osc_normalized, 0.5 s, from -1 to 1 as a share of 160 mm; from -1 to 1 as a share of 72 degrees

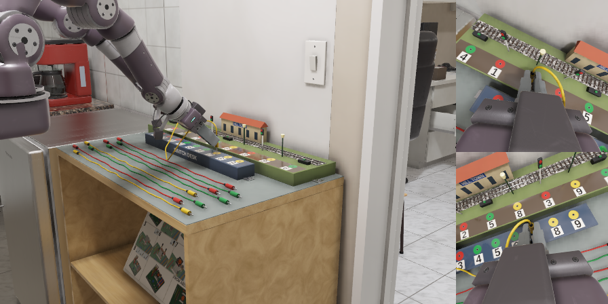R 594 -98 76, 70 -13 -70, -19 -98 0, 9. L 671 165 77, 71 24 -66, 31 -95 0, 9. Base. Camera -167 -1174 408, 58 77 -27, 80 -61 -1

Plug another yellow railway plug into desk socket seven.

[0.001, -0.003, -0.048, 0.000, 0.000, 0.000, 1.00, 0.001, 0.002, -0.043, 0.000, 0.000, 0.000, 1.00, 0.000, 0.000, 0.000]
